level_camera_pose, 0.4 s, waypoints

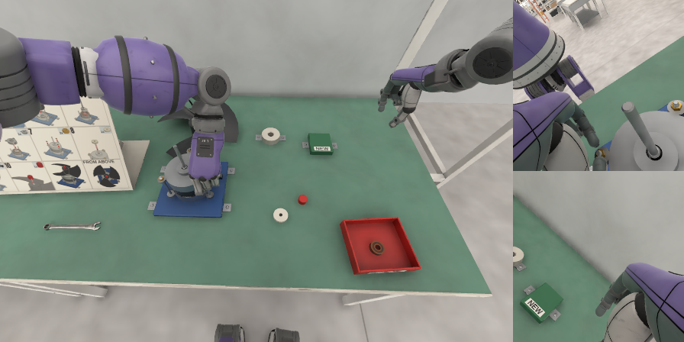R 304 336 395, 0 100 0, -15 0 99, 22, tips 15 21 124, 15 73 126, 7 43 74, -10 40 66. L -123 449 282, -5 100 5, 4 -5 100, 6, tips 18 -31 106, 18 -61 108, 6 -43 68, -10 -41 60. Base. Head 4 55. Camera 538, 0 82 57, 100 0 0
R576584349500600500485500599022t500500500i500500500m500500500r500500500 L469612321495600505504495600006t500500500i500500500m500500500r500500500 B500500500 E500500

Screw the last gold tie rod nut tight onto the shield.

Ri500499500m500501499 L469612321493600500427495569006m500499505r500501505
